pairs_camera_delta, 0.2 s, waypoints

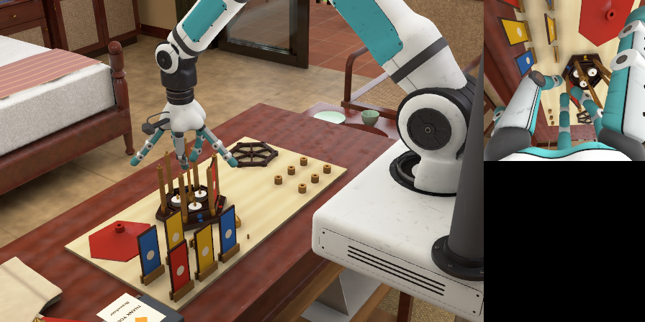R -127 -3 1348, 3 87 50, 9 -50 86, 22, tips 0 -19 146, 111 -36 131, 11 15 147, -11 16 147, -112 -37 129. Base. Camera 875, -4 -87 -49

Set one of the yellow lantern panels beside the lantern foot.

position x=-10 y=+24 z=-18 rotation rx=-0.8 ry=-15.2 rz=-8.6 grip=-1 thumb thumb_x=+0 thumb_y=+0 thumb_z=-1 index index_x=+3 index_y=-1 index_z=-3 middle middle_x=+0 middle_y=+0 middle_z=+0 ring ring_x=+0 ring_y=+0 ring_z=+0 little little_x=+0 little_y=+0 little_z=+0 | base forward=+0 left=+1 turn_left=+0.0
